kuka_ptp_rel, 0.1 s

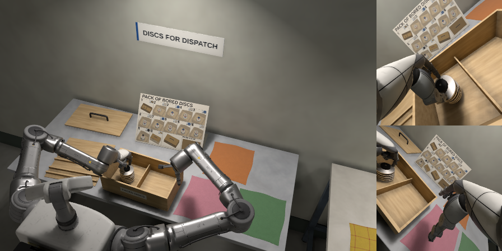R joints 67 73 -52 115 -108 69 -138, 575 -211 232, 0 0 -100, 95 30 0, 104, tips 9 -10 133, 25 112 135, 6 113 135, -11 113 131. L joints 77 52 -92 124 37 -72 99, 613 96 106, 1 0 -100, -100 6 -1, 30, tips 13 -19 134, 17 -83 136, 7 -47 80, -11 -43 71. Torso joints 695. Base. Camera -433 -581 1539, 70 23 -68, 33 -95 2

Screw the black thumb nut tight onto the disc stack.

L: GRIP(27.5)
L: SET_thumb({thumb_x 1.1, thumb_y -2.3, thumb_z 1.1})
L: SET_index({index_x 0.0, index_y 2.5, index_z 0.0})
